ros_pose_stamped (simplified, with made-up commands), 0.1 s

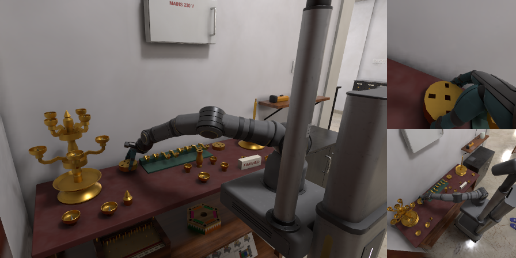R 599 383 36, 11 39 -91, 98 -20 3, 76, tips 12 -3 105, 21 85 105, 5 85 105. Base. Camera -350 631 523, 80 -51 -32, -53 -85 1
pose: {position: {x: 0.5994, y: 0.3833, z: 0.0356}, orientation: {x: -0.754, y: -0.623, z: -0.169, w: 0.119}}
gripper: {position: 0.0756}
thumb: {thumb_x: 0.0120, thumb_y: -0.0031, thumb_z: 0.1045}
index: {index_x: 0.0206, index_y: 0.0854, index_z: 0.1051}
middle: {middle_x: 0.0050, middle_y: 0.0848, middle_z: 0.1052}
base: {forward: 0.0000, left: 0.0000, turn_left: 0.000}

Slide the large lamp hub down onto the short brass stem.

pose: {position: {x: 0.5990, y: 0.3833, z: 0.0384}, orientation: {x: -0.754, y: -0.623, z: -0.170, w: 0.119}}
gripper: {position: 0.0606}
thumb: {thumb_x: 0.0168, thumb_y: 0.0428, thumb_z: 0.0984}
index: {index_x: 0.0189, index_y: 0.0602, index_z: 0.1072}
middle: {middle_x: 0.0054, middle_y: 0.0622, middle_z: 0.1040}
base: {forward: -0.0001, left: 0.0000, turn_left: 0.000}
